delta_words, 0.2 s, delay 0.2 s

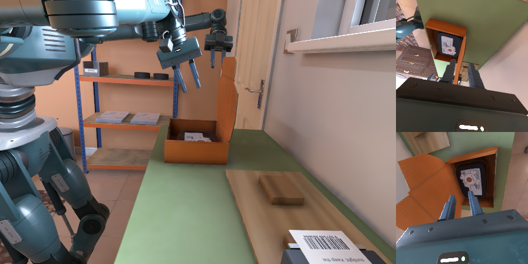R -16 75 680, 37 91 19, -92 38 -1, 30. L 81 18 965, 2 87 -49, 100 0 6, 30. Base. Camera 299, 2 30 95, 100 -7 0

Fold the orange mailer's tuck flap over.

R right 64 up 62 near 56 tipaway 10 ccw 3 tipleft 14 L right 0 tipaway 0 B500500500
